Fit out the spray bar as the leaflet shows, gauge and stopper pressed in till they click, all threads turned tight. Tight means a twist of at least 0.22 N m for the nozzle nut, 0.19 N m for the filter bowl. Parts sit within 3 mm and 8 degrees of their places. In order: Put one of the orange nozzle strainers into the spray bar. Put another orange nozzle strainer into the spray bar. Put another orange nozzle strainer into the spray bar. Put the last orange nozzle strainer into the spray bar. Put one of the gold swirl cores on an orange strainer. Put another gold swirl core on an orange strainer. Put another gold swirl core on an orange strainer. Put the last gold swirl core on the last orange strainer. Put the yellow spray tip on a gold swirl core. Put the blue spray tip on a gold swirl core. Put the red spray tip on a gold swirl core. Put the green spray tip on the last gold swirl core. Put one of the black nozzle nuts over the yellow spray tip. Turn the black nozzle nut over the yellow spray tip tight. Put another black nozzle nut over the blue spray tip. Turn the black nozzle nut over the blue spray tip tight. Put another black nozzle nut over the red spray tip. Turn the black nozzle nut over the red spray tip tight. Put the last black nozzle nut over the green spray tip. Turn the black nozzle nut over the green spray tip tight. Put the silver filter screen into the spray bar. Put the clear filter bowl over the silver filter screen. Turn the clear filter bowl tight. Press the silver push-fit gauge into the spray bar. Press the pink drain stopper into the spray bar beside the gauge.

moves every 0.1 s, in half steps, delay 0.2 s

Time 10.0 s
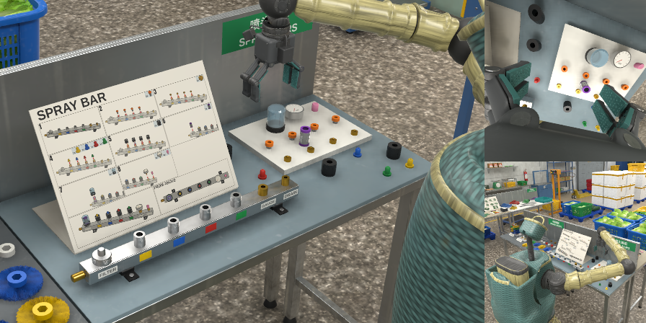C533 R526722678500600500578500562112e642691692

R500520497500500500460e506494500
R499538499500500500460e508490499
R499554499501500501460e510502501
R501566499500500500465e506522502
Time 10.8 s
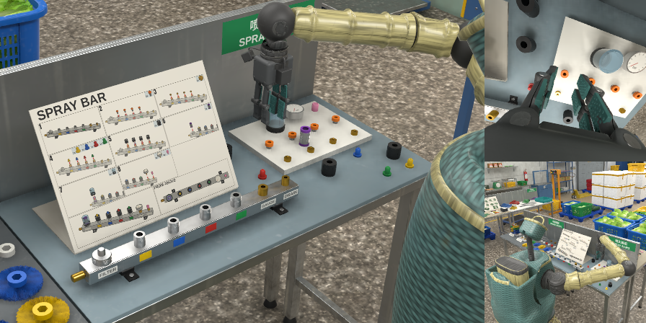C533 R526737678500600500578500562038e644693692

R499508499
hold
hold
hold
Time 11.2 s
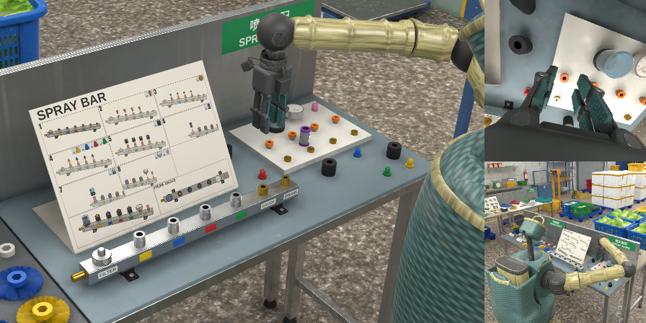C533 R526742678500600500578500562038e645695692

R507494504501502499500
R515488513500506500500
R528478525501510501500
R539468534500514500500e540496500
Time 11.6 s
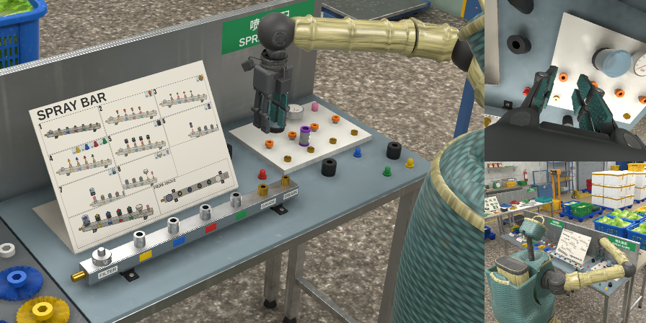C533 R527742679501600500579500561038e645695692

R545464540500516500500
R543468538500516500500
R534472531500512500500
R522480520500508500500
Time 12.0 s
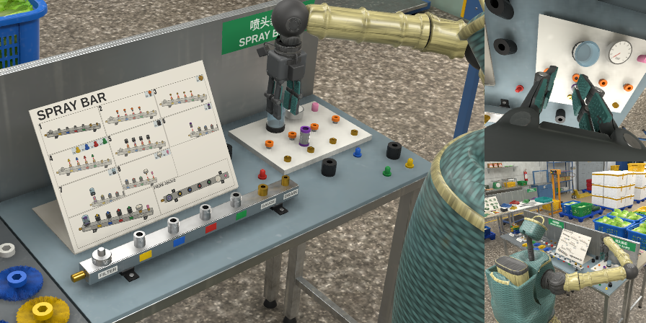C533 R536735686500600500585500553038e653693692

R511490512501506499500
R503496505
R500498500
hold
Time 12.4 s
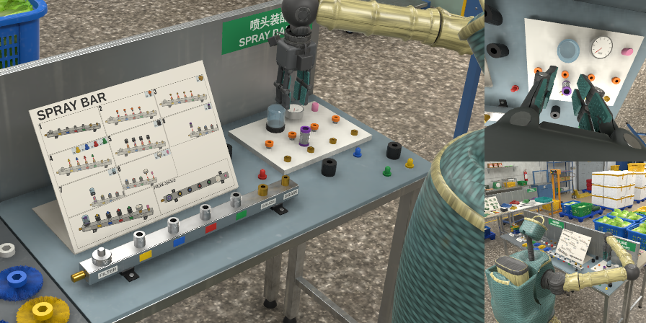C533 R540732690500600500588500548038e659691692

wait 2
R499488499
R499474499e497498500
R500456497e496490499
R500448497e494480498
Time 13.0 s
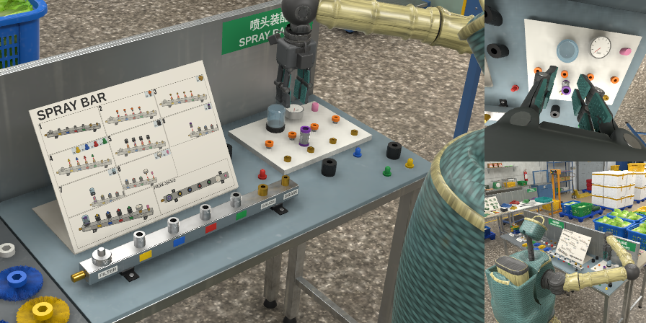C533 R540730690500600501588500548038e658691692

R501456499500498500500e494482498
R500476500500496500500e496490499
R500506500500492500500e501506501
R500532500500486500500
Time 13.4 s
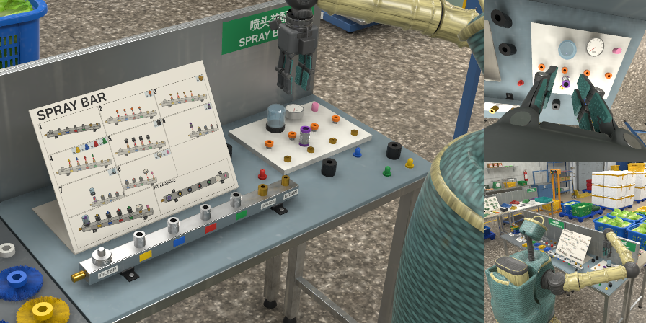C533 R540721690500600501587500549038e657688691

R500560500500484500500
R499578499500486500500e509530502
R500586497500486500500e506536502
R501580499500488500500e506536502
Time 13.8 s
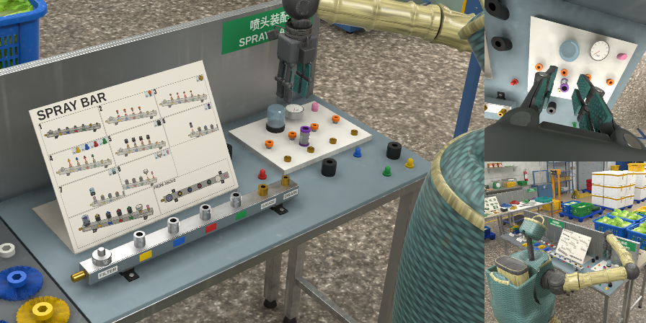C533 R540730690500600500582500557038e658690692

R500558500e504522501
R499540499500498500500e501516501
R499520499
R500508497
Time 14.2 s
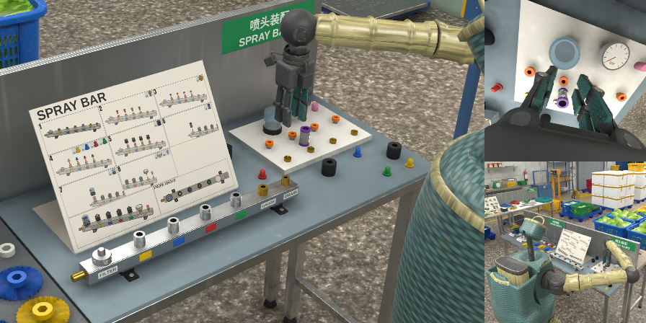C533 R540745690500600500578500562038e659697692

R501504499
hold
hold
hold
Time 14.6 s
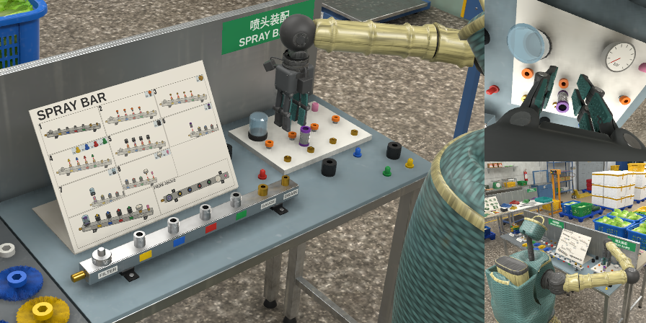C533 R540747690500600500578500562038e660698692

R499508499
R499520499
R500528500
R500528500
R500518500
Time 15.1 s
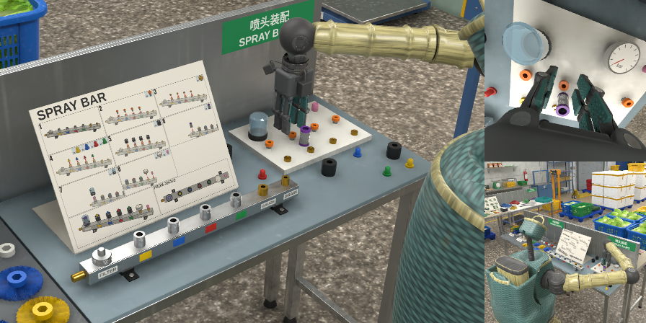C533 R540750690500600500578500562038e660699692

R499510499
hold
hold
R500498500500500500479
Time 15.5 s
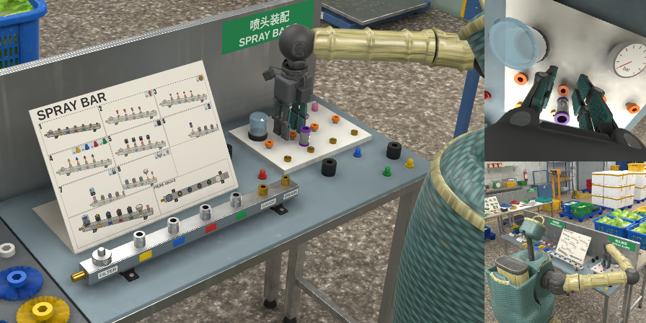C533 R540754690500600500578500562038e660700692

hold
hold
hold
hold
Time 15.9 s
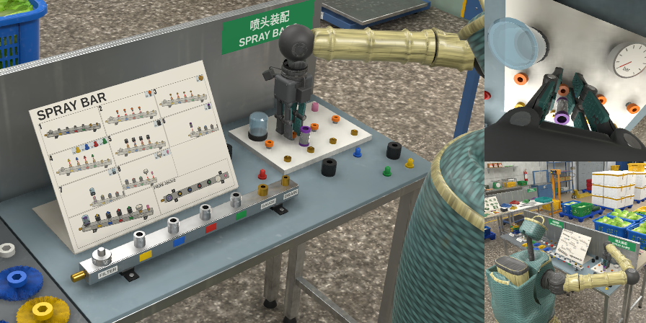C533 R540754690500600500578500562020e660700692

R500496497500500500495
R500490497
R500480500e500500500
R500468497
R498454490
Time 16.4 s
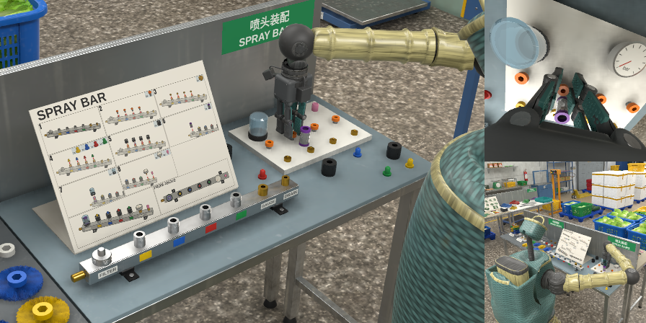C533 R540753690500600500578500562020e660699692

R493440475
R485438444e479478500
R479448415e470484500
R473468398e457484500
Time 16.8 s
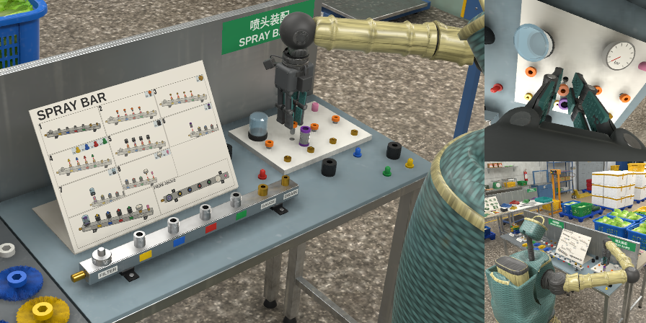C533 R539744688500600500578500562020e659696692

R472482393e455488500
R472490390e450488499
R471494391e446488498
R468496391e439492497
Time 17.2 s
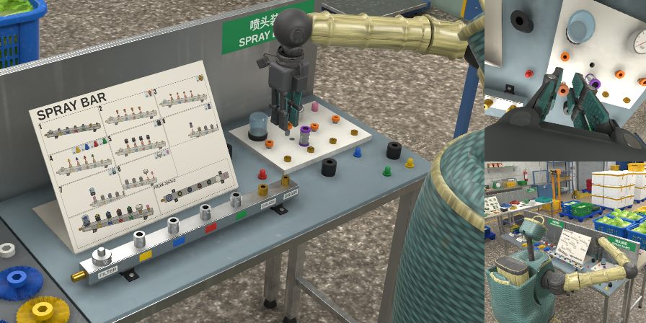C533 R534736668500600501578499562020e651693692

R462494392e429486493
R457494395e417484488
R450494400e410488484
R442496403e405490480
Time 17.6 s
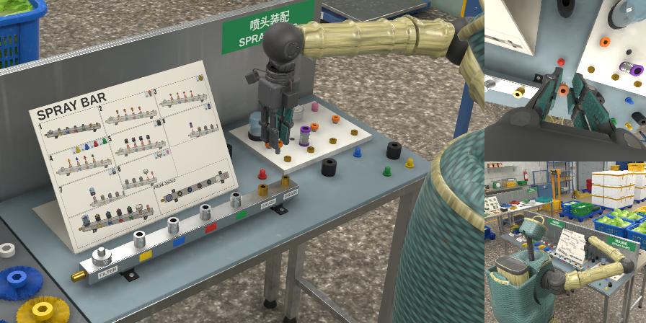C533 R527734645500600501578499562020e637690691

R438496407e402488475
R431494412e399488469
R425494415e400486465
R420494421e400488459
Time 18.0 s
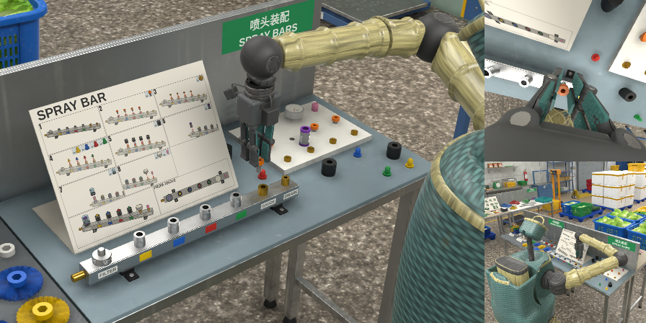C533 R515733624501600500578499562020e616687687

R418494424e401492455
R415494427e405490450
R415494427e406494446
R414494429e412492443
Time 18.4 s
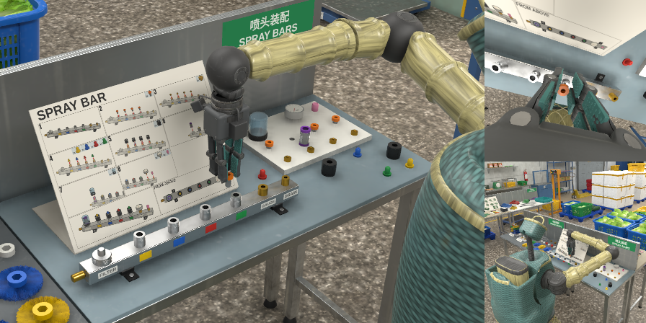C533 R498732607501600500578499562020e594684678

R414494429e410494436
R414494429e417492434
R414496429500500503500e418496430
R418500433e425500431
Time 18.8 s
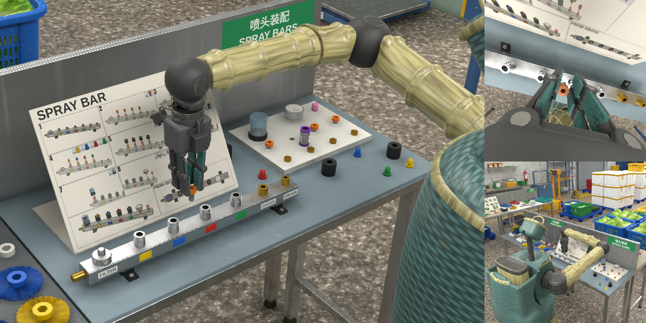C533 R480731592501600500578499562020e573682665

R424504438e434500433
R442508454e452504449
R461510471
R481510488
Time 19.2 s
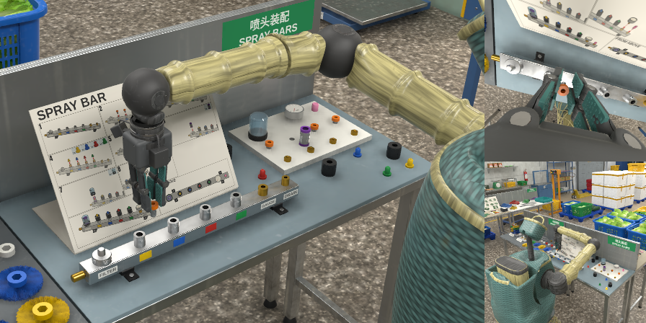C533 R462731577501600500578499562020e556682649

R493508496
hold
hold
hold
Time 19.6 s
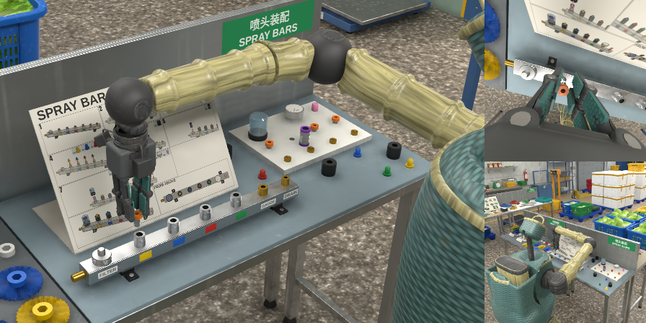C533 R456733573500600500578500562020e552683645

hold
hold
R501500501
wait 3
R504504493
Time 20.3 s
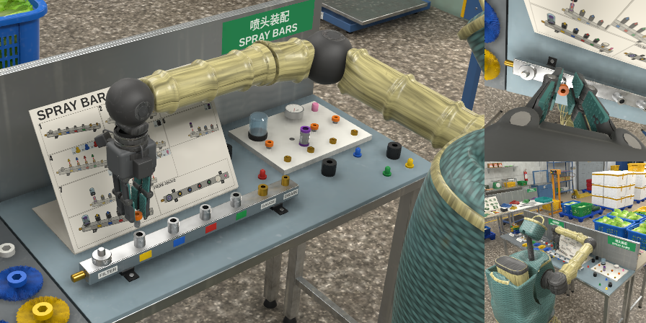C533 R457733573500600500578500562020e552683645

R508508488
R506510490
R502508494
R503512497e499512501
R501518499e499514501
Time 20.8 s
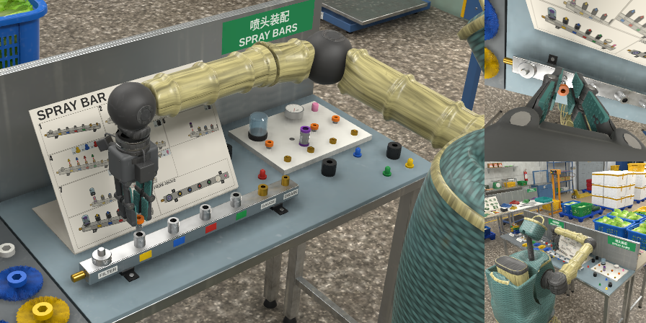C533 R458735571500600500578500562020e552683645

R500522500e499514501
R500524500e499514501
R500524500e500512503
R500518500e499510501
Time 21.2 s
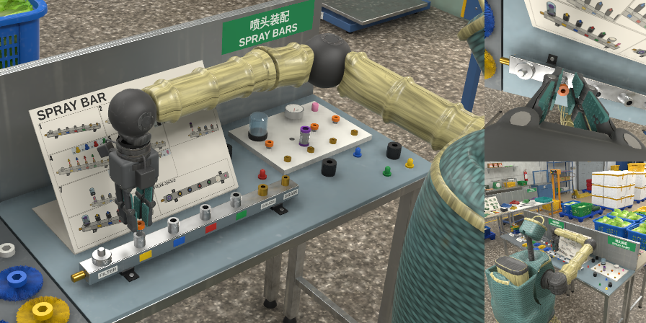C533 R458738571500600500578500562020e552685645

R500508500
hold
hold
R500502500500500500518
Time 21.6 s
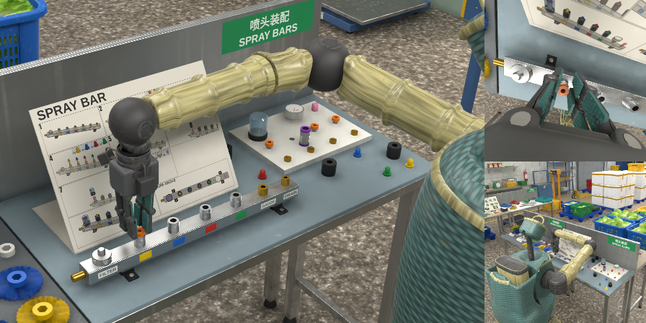C533 R458742571500600500578500562020e552687645

hold
hold
hold
R501494499
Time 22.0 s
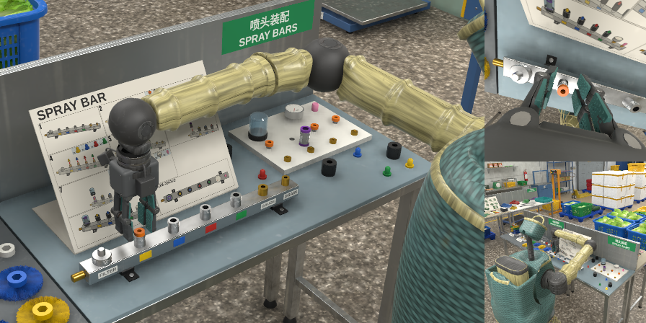C533 R458742571500600500578500562038e552688646

R501484499
R507472507
R520460523e522480520
R540464546e541486541
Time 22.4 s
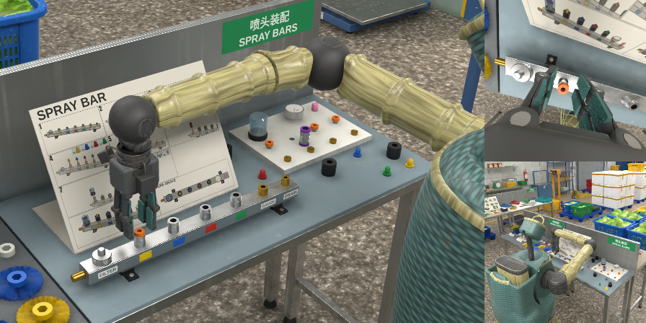C533 R458740571500600500578500562038e552687645

R561480564e562494563
R573496578e574502573
R577506582e581508574
R574510582e581512569
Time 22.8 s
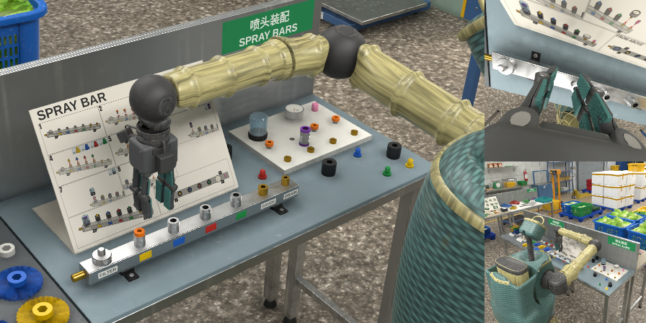C533 R468734582499600500578500562038e560683654

R574512582e588510567
R576512583e587512561
R577514582e593512558
R576514580e592512553
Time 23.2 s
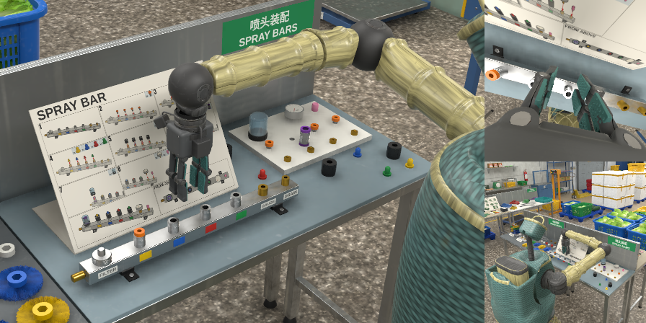C533 R484736599499600500578501562038e578685669

R574512582e598510549
R573512583e599512545
R572514585e600516541
R568512589e594514533
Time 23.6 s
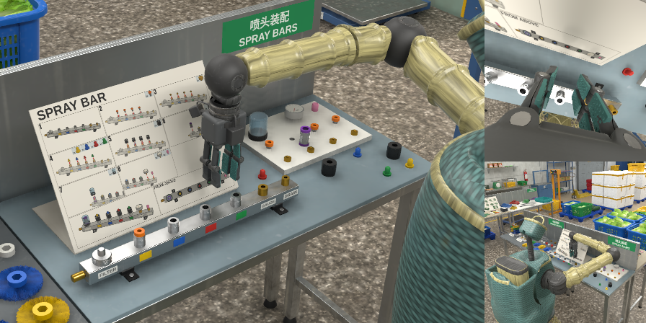C533 R501739617499600500578501562038e599688681

R561512591e591514527
R555514594e589514523
R550514598e583512518
R543512602e576514514
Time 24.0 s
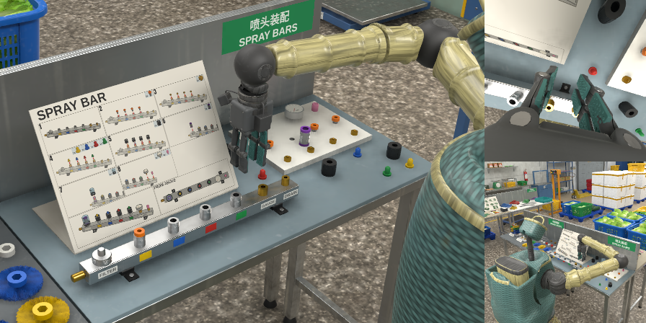C533 R515742636499600500578501562038e620691688

R536512604e569514510
R528512605e556512507
R522510599e544510504
R515508586e533504502
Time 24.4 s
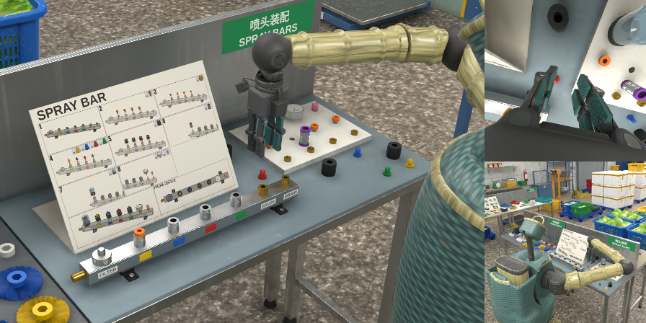C533 R524745658500600500578500562038e638694692

R509508562e523504501
R504504538
R500500518
R499500507
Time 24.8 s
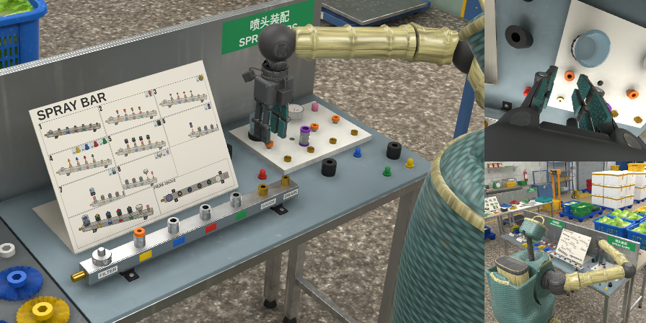C533 R527747675500600499578501562038e646696692

hold
hold
hold
hold
hold
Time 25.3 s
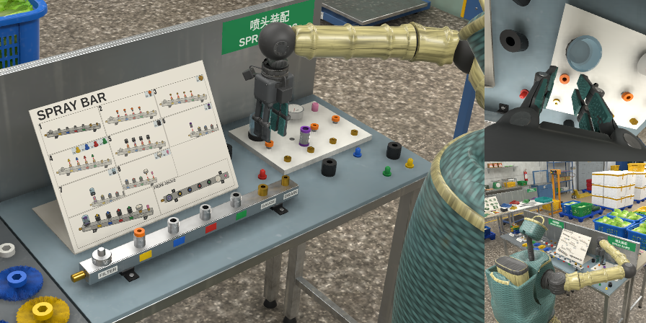C533 R527747677500600500578500562038e646696692

R498498496
hold
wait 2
R500510500
R500522500
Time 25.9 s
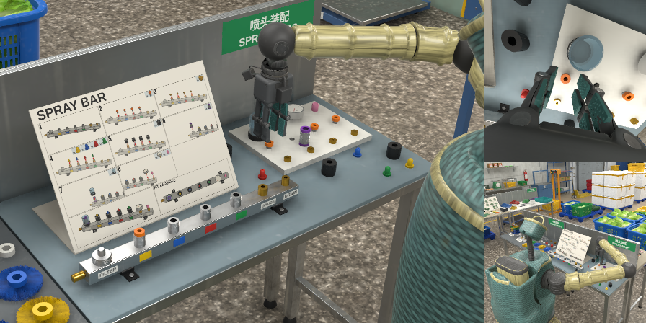C533 R527747676500600500578500562038e646696692

R501530499
R501528499e504516501
R500518500
R499508499
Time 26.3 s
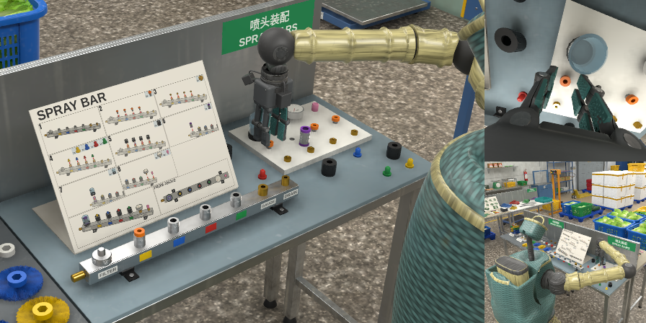C533 R527751676500600500578500562038e646697692

R499502499
hold
R500498500500500500476
hold
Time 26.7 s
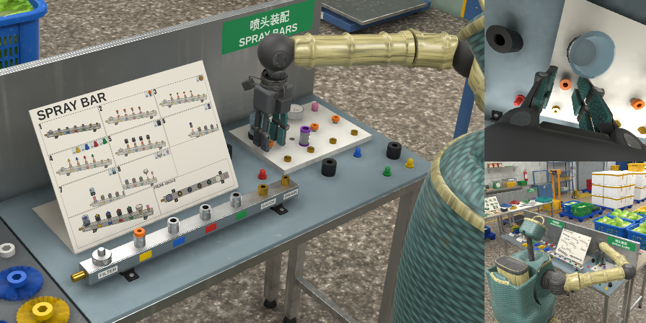C533 R527754676500600500578500562038e646699692

hold
hold
hold
R501496499
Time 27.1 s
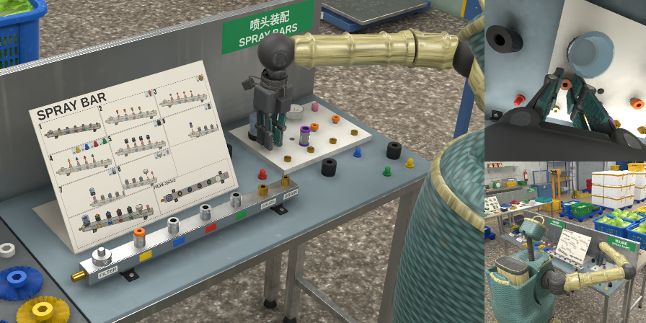C533 R527754676500600500578500562018e646699692

R501490499500500500495
R499480499
R498472496
R496466478e493488499
R493466456e487492499
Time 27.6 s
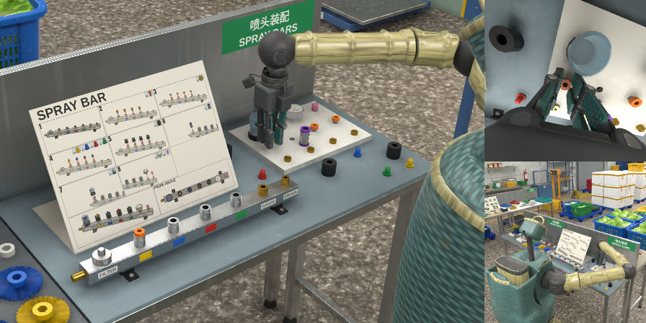C533 R527752676500600500578500562018e646698692

R490472430e473488497
R486476407e466484496
R482480396e454484494
R477482397e447486493
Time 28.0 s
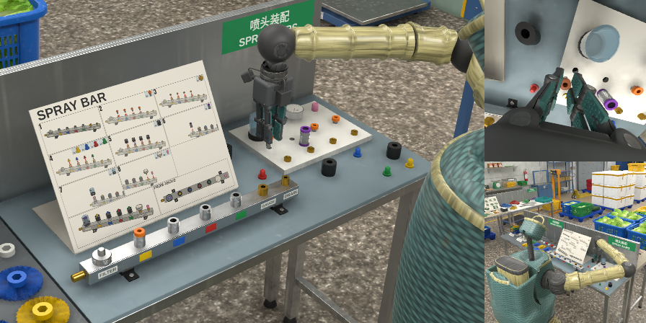C533 R526745668500600500578500562017e643695692

R468484400e434486490
R460484400e424484486
R453484402e417486482
R449484407e412490478
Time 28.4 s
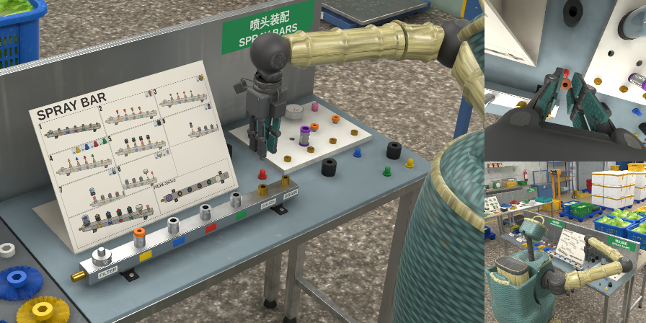C533 R521741646500600501578500562017e632692691

R442484411e411486474
R437486415e407484469
R434484418e409484464
R431484418e410482460
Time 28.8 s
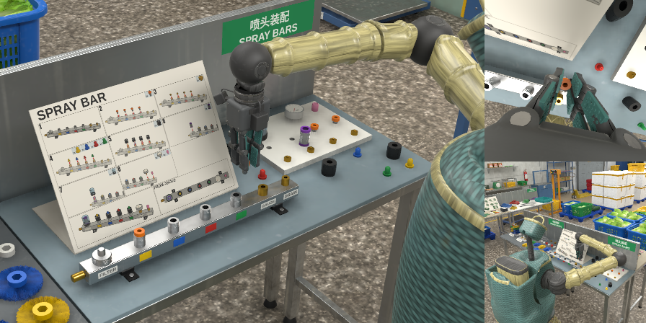C533 R510738626500600500578500562017e613688686

R430484419e407488455
R430486419e409490452
R433486419e415486448
R434486420e417488445
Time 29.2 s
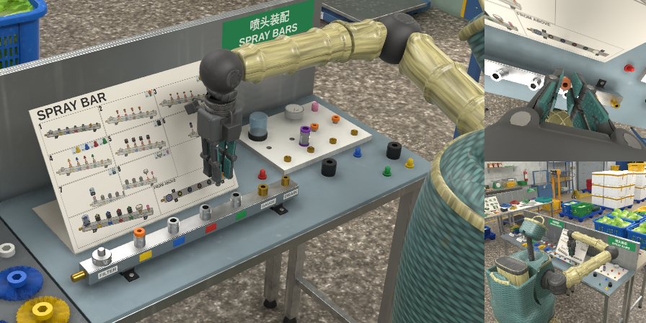C533 R495734608501600500578500562017e593685677

R434490423e423490445
R441496431e432492447
R457504449e452496460
R473508468e469504475
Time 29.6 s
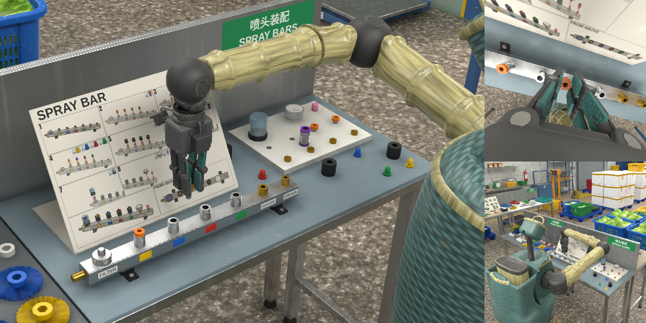C533 R481732592501600500578499562017e574682666

R486508485
R496506496
hold
hold
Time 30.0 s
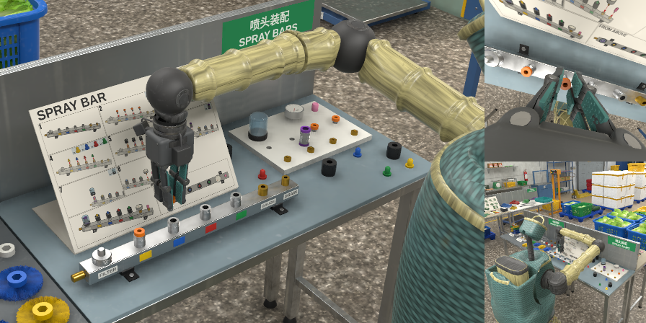C533 R474733584500600500578500562017e566682659

hold
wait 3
R501500501
hold
hold
